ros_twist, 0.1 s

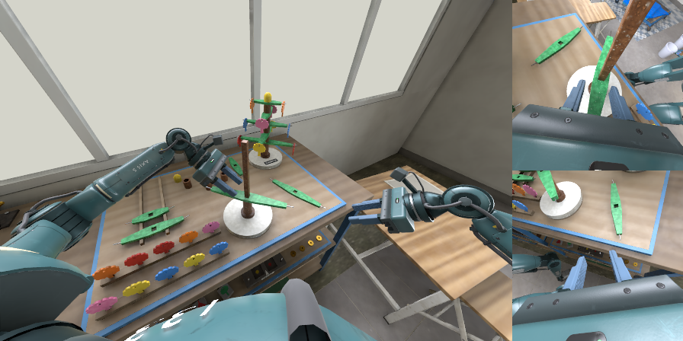R 462 -200 121, 25 66 -71, 94 -35 0, 42. L 470 160 147, -2 -74 -67, -100 3 0, 44. Base. Camera 113 18 527, 75 16 -64, 21 -98 0

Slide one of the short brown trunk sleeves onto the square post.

right_twist: {linear: {x: 0.000, y: 0.000, z: 0.000}, angular: {x: 0.00, y: 0.00, z: 0.00}}
right_gripper: {position: 0.042}
left_twist: {linear: {x: 0.092, y: 0.095, z: 0.010}, angular: {x: 0.00, y: 0.00, z: 0.60}}
left_gripper: {position: 0.044}
cmd_vel: {linear: {x: 0.000, y: 0.000}, angular: {z: 0.00}}
